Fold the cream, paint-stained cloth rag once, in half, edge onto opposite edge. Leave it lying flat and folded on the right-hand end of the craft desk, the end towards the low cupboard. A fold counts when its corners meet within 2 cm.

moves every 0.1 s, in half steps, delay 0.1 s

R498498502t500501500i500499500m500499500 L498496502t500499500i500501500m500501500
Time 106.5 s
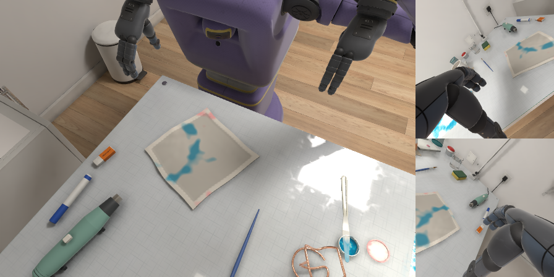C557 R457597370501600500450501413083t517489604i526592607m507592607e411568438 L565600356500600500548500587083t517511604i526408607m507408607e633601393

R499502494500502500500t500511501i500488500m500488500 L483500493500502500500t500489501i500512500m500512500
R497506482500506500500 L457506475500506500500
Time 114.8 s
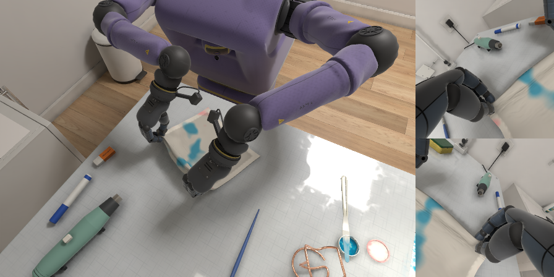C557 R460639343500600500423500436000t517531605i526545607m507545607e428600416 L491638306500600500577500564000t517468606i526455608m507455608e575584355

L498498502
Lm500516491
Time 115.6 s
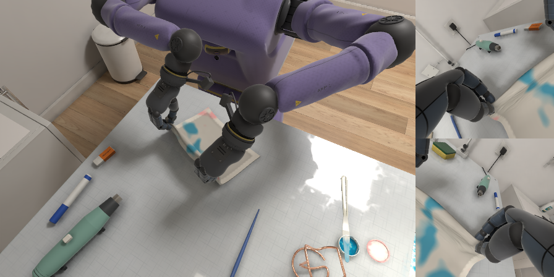C557 R468632350500600499423500436000t517531605i526545607m507545607e430592417 L499631313500600500577500564000t517468606i526455608m507455608e584581358

R561506553e526488496 L563506552
R553526548502500500500e523498494 L556524545
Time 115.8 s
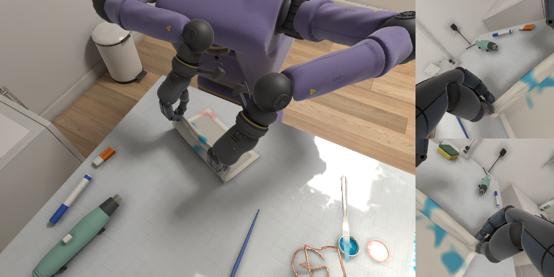C557 R475631355500600500423500436000t517531605i526545607m507545607e432589417 L506631319500600500577500564000t517468606i526455608m507455608e592581361

R543536539e521512490 L545536537
R529542530 L531542529
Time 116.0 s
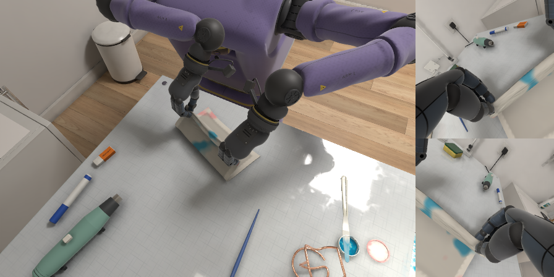C557 R480635360500600500423500436000t517531605i526545607m507545607e434588417 L511634323499600500577501564000t517468606i526455608m507455608e599584363

R519544519 L521548519
R510540512 L512540510
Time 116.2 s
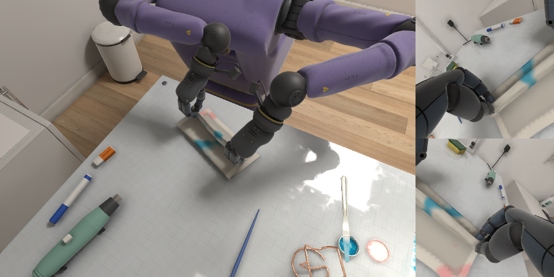C557 R483640362500600500423500436000t517531605i526545607m507545607e436590416 L514639326500600500577500564000t517468606i526455608m507455608e603586365

R505532507 L507532507
R501518506 L503518504
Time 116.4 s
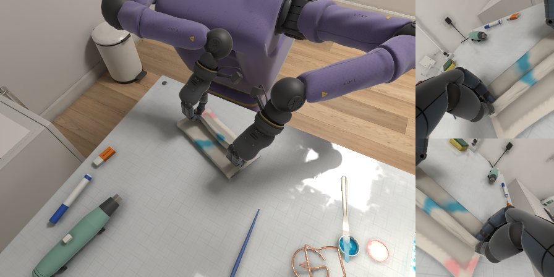C557 R484644363500600500423500436000t517531605i526545607m507545607e436593415 L515643327500600500577500564000t517468606i526455608m507455608e604588365

hold
hold
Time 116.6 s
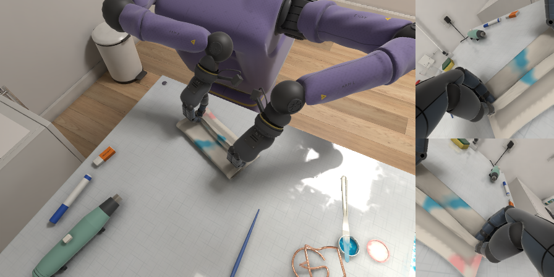C557 R485646363500600500423500436000t517531605i526545607m507545607e437594415 L516645327500600500577500564000t517468606i526455608m507455608e605589365

hold
Rt504530485i500478486m500487493 Lt504467482i500522485m500513492
Rt501511496i500497496m500504499 Lt501488494i500503495m500496498
Rt500483501i500522500m500523500 Lt500517500i500479500m500477500
Rt500471500i500532499m500533499 L500496502t500529500i500468499m500468499
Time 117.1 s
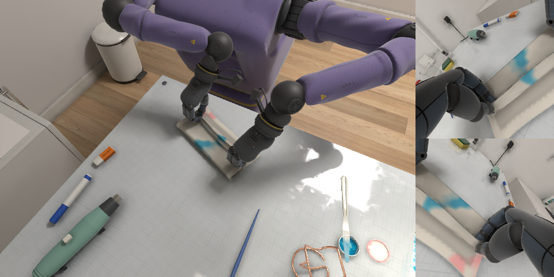C557 R485646363500600500423500436000t517531605i526545608m507545608e437594415 L516645327500600500577500564000t517468606i526454607m507454607e605589365

Rt500467499i500532498m500532498 Lt500534500i500468499m500468499
Rt500479499i500519498m500518498 Li500482498m500482498
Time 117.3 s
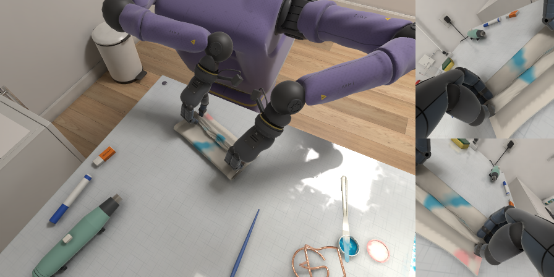C557 R485646364500600500423500436024t517521606i526561608m507561608e436594415 L516645327500600500577500564023t517478606i526439608m507439608e605589365

Rt500492499i500506499m500506499 Lt500509499i500494499m500494499
Rt500499500 Lt499501500
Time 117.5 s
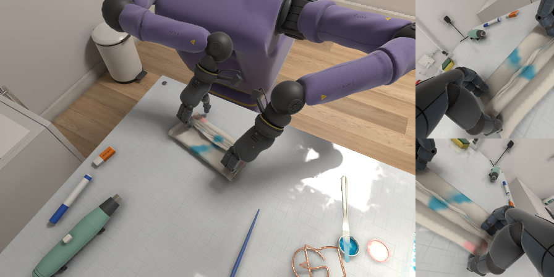C557 R484646364500600500423500436060t517503605i526578606m507578606e436594415 L516645327500600500577500564060t517497606i526422606m507422606e605589365

Rt500501500
Lt500498500
